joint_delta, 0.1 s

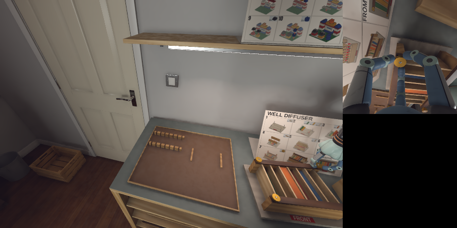R joints 32 59 41 3 76 160, 576 -367 988, -1 0 -100, -97 23 1, 28, tips 0 -21 145, 23 3 145, -16 14 145. Torso joints 307. Base. Camera 55 229 1574, 78 18 -60, 22 -98 0

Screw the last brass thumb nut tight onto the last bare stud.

R500499501500500501504t500498500i500502500m498501500 B500500500
